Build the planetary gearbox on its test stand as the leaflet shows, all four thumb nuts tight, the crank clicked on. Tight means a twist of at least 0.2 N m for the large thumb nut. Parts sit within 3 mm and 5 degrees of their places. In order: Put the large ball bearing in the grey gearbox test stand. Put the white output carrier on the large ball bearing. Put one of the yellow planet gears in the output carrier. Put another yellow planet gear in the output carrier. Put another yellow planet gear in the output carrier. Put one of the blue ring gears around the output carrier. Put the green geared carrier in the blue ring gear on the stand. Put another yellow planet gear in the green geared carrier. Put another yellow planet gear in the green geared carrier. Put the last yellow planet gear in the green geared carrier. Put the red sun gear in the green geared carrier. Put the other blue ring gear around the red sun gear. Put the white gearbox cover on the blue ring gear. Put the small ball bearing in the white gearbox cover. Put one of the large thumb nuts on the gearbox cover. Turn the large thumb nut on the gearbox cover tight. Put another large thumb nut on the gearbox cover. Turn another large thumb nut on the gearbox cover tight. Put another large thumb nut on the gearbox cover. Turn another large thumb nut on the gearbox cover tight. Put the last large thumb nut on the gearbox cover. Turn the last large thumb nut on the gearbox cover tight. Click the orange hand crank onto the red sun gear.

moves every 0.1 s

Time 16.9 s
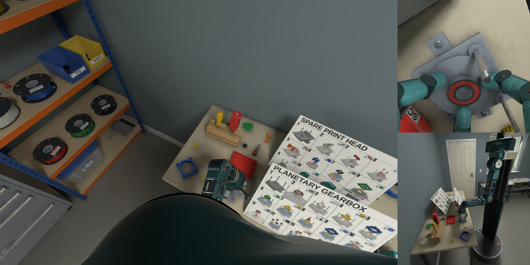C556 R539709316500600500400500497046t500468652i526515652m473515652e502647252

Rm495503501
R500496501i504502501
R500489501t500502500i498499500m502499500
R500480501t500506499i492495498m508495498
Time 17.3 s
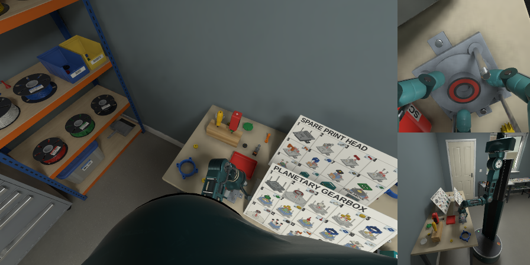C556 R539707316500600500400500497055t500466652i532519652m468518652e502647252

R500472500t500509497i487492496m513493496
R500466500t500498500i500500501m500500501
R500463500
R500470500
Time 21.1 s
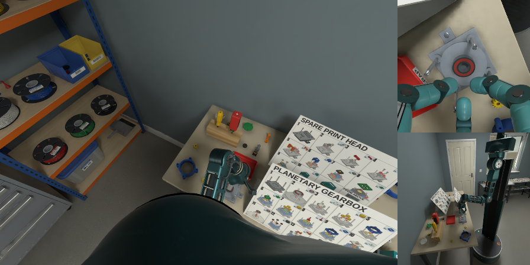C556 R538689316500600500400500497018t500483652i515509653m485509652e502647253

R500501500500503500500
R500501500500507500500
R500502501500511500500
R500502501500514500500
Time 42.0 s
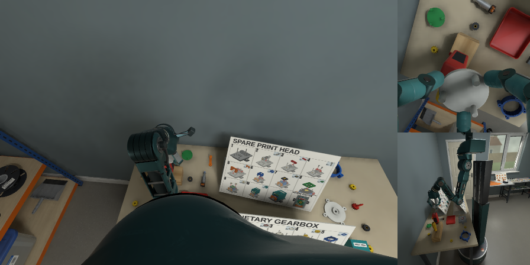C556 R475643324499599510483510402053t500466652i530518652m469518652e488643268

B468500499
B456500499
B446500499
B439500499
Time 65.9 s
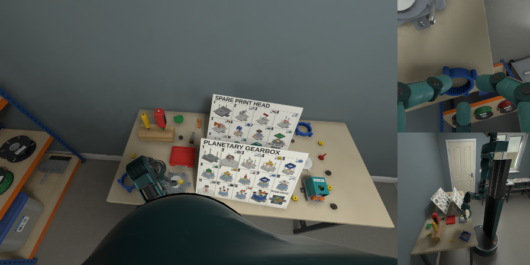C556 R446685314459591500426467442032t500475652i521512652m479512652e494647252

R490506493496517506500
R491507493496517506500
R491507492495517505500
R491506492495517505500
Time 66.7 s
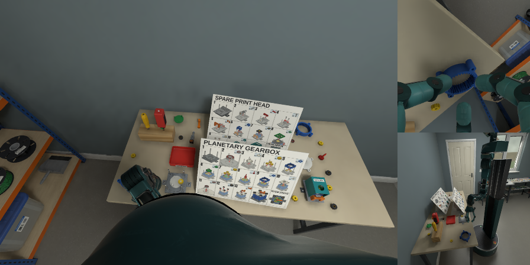C556 R439690308449585514414451489032t500475652i521512652m479512652e495647249

R492503492496517505500
R493503492496518504500
R492502491496518504500
R492502491496517504500
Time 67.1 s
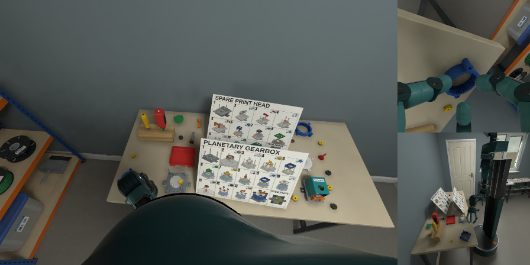C556 R435691304449583523417445514032t500475652i521512652m479512652e496647248

R491501492496517504500
R491500492496517504500
R491500491495518504500
R492500491495518504500
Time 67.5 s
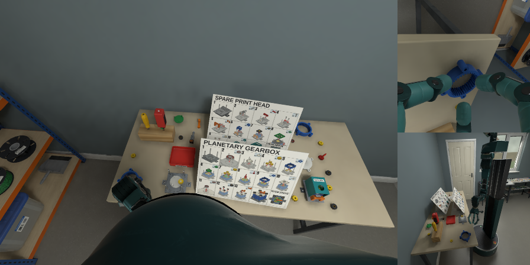C556 R432691301451582531427442537032t500475652i521512652m479512652e496647247

R492500491495517504500
R492499491496516504500
R495499494497510502500
R498499498499504501500
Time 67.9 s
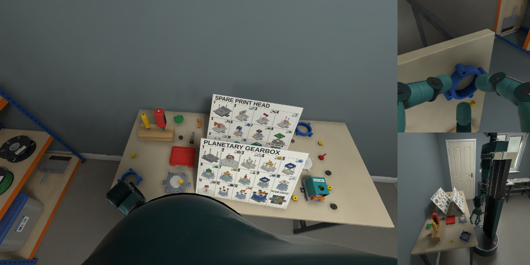C556 R429691298455581537440442555032t500475652i521512652m479512652e496647247

hold
R500500501
hold
hold
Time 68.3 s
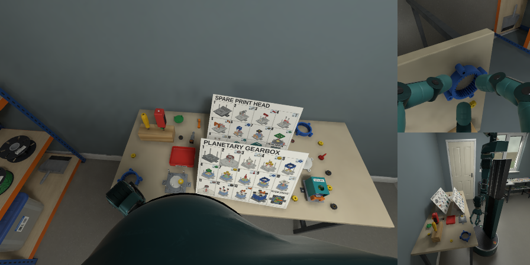C556 R429691298455581537440442555032t500475652i521512652m479512652e496647247

R496498496498507501500
R492497492496514503500
R490496490495517503500
R491496491495518503500
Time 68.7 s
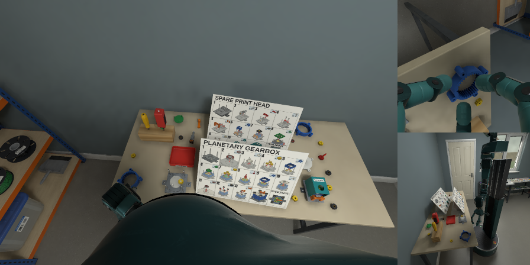C556 R426690295459582540452443567032t500475652i521512652m479512652e495647248

R491495491494518503500
R491494491494517503500
R491493491494517502500
R491492491494517502500
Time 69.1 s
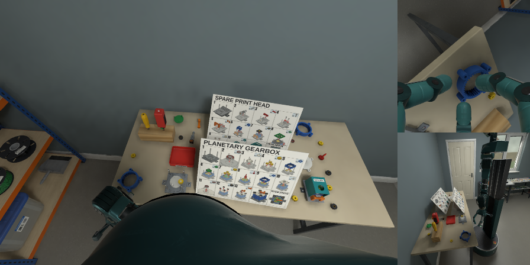C556 R423688292465583543471447579032t500475652i521512652m479512652e493647249

R491491491493517502500
R491491490493517502500
R491490491493517501500
R491489491493517501500
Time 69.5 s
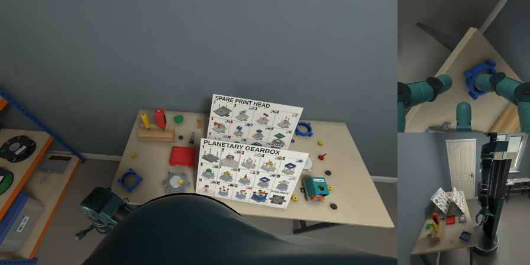C556 R419684287476587542496456590032t500475652i521512652m479512652e488646250

R491489491493517501500
R491489491493517502500
R491488490493517502500
R491487490493517502500
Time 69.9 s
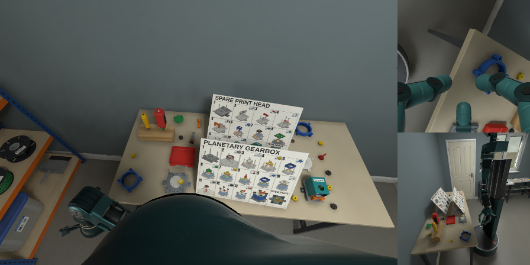C556 R416679283484591538520465592032t500475652i521512652m479512652e484645252

R491488491493517501500
R491488491493517501500
R491488491493517501500
R491486491493517502500
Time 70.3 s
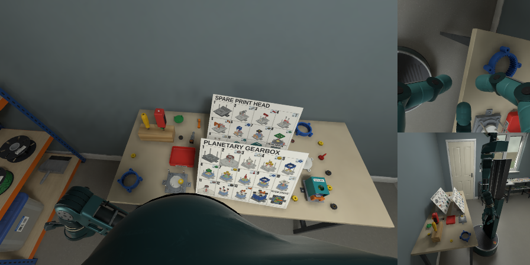C556 R412674279492594532543475587032t500475652i521512652m479512652e479644253

R491486491493517502500
R491486491493517502500
R491487491493517502500
R491487491493517502500
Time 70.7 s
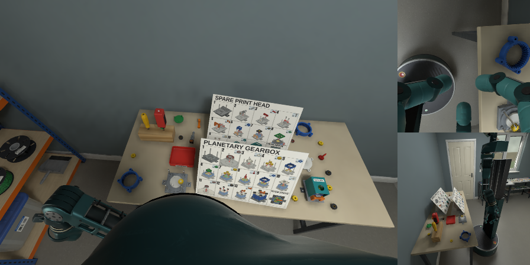C556 R409669276496597525561483577032t500475652i521512652m479512652e475643254

R491486491492517502500
R491485491492517502500
R491485491492517502500
R491486490492516502500
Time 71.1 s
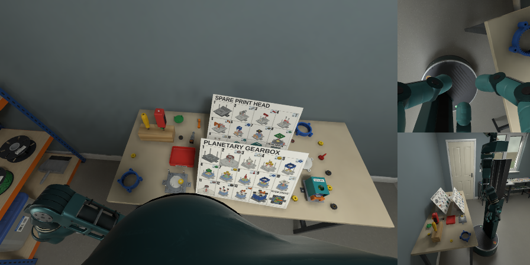C556 R405662271498599513581494558032t500475652i521512652m479512652e471642255

R492486490492515502500
R492487492493515502500
R494490494494512502500
R496492496496509502500
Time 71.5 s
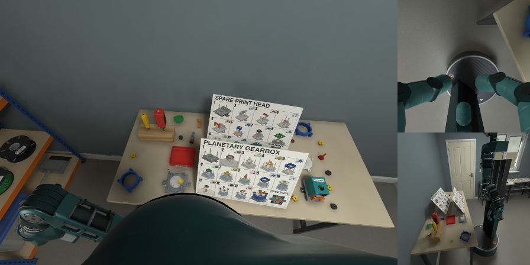C556 R402657267497600503591501541032t500475652i521512652m479512652e468640255

R497494497497506501500
R498496498498504501500
R499498499499503501500
R499498499499503500500
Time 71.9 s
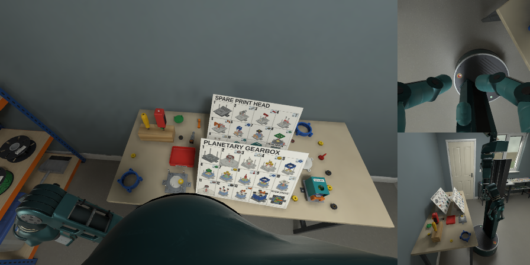C556 R400655266495600500594504534032t500475652i521512652m479512652e468640255

hold
hold
hold
R500500500 B503500497
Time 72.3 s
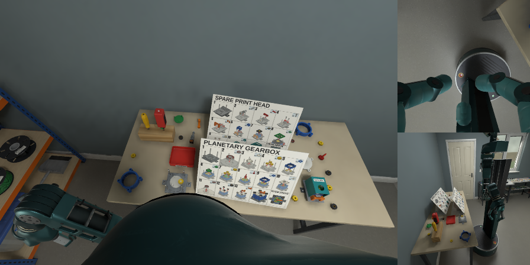C556 R400655266496600499595504532032t500475652i521512652m479512652e467640256

B511500490
B524500479
B537499468
B547498458
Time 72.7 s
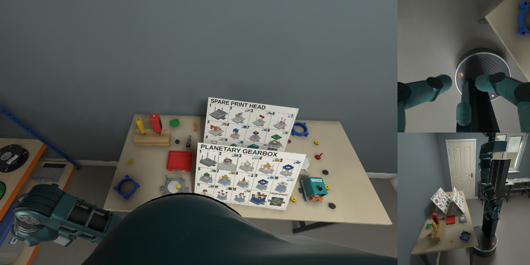C555 R400655267496600500595504532032t500475652i521512652m479512652e467640261

B556497451
R501501505 B562497447
B566497444
B566497443
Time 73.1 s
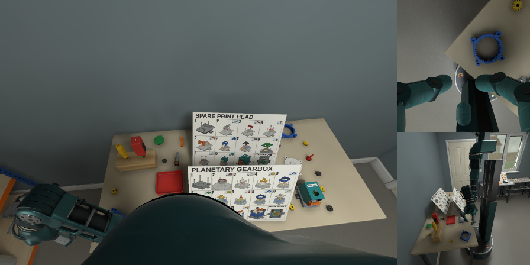C556 R401655266496600499595504532032t500475652i521512652m479512652e468640255

B565496443
B561497446
B553497455
B544498463
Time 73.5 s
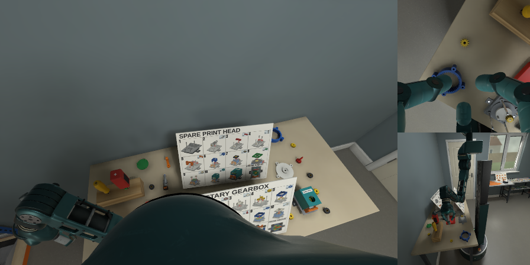C556 R401655266496600499595504532032t500475652i521512652m479512652e468640254

R501498496 B533499472
B521499484
R500499494
hold
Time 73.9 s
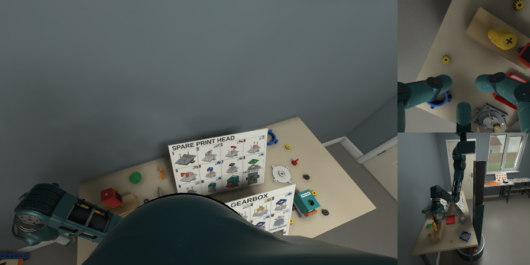C556 R400655265496600499595504532032t500475652i521512652m479512652e467640254

hold
hold
hold
hold
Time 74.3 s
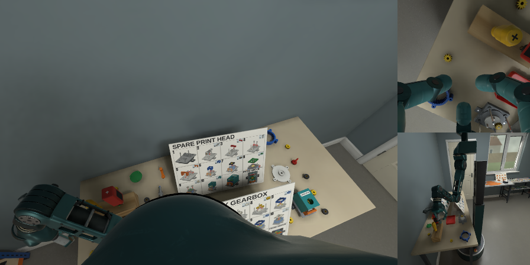C556 R400655266496600500595504532032t500475652i521512652m479512652e467640256

R500500502
hold
hold
hold
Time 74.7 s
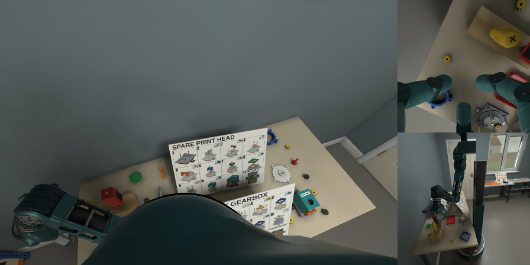C556 R400655266496600499595504532032t500475652i521512652m479512652e467640256

hold
R500503501
R500508501e500508500
R500512500e499513500
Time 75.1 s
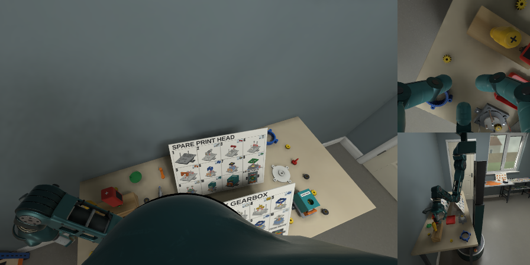C556 R400656266496600499595504532032t500475652i521512652m479512652e468641255

R500510499e499513500
hold
R500501500
hold
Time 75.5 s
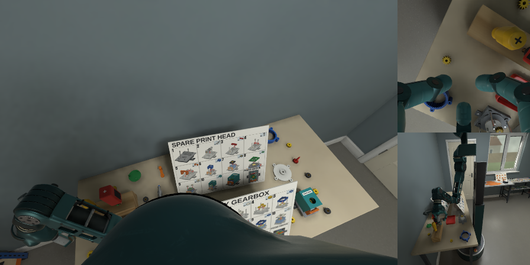C556 R400655266496600499595504532032t500475652i521512652m479512652e467640256

hold
hold
R500501503503499502500
R500501506506499505500
R500500510510499508500
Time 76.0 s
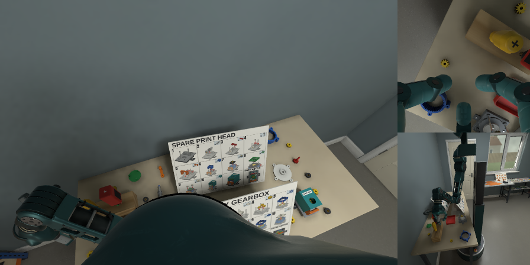C556 R400655267494600502594505533032t500475652i521512652m479512652e469641255

R500498514512498509500
R498494524514498509500
R495491534513499508500
R493488545505498504500
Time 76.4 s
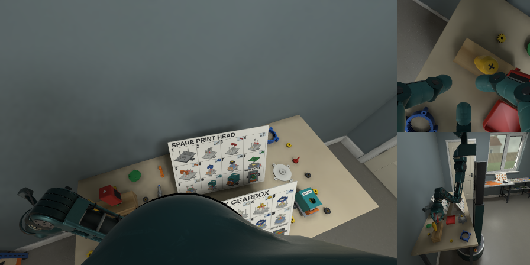C556 R399653275481596519592511537032t500475652i521512652m479512652e473642254

R494489552496495499500
R495495557490493498500
R497504556487492499500
R499510550487491497500
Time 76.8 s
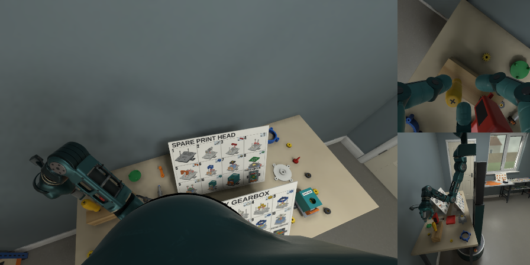C556 R396651296480597511589514543032t500475652i521512652m479512652e466636270

R499514541489489494500
R501520528493486493500
R504529518497485494500
R506541510501488495500
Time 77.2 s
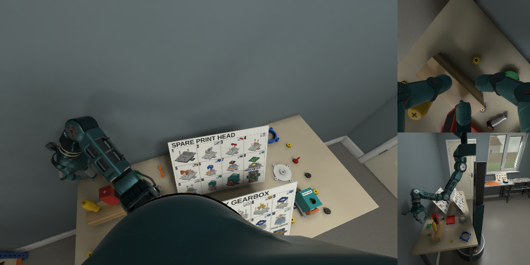C556 R397660312489599494580513558032t500475652i521512652m479512652e461628282

R507550506503491496500
R506554502505493496500
R505554501505492495500
R505552500504491495500
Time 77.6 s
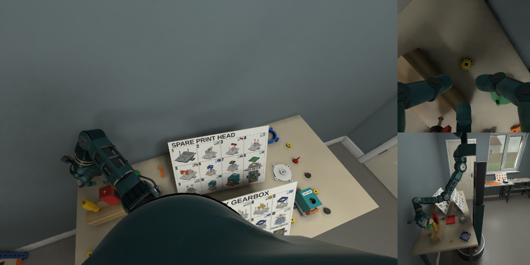C556 R399679314495600497574506567032t500475652i521512652m479512652e462629281

R505546499502491496500
R504536499501494498500
R503524500
R501512500
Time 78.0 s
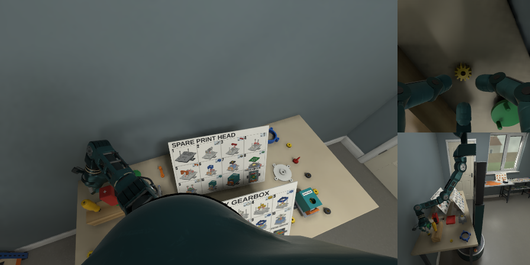C556 R401698314500600500567500575032t500475652i521512652m479512652e460627282

hold
hold
hold
R499509500
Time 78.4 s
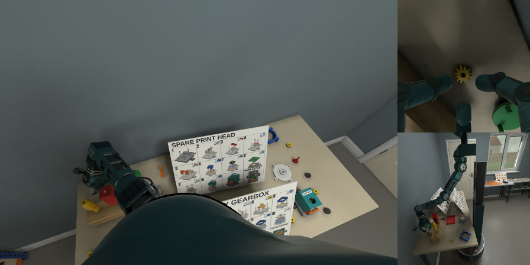C556 R401699314500600500567500574032t500475652i521512652m479512652e460627282

R498518500
R499521500
R499519500
R500515500
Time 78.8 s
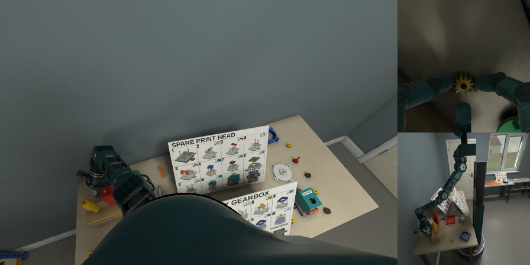C556 R401707313500600500567500574032t500475652i521512652m479512652e457624285

R500509500
R500504500
hold
hold
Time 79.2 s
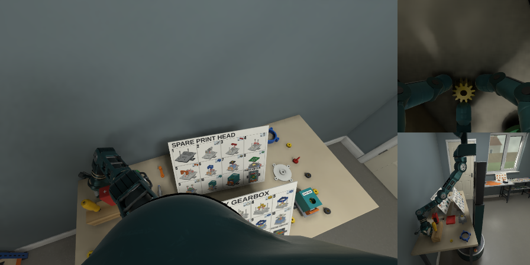C556 R401709314500600500567500574032t500475652i521512652m479512652e456622286

hold
Rt500504500i497498500m503498500
hold
Rt500504500
Rt500504500i497498500m503498500
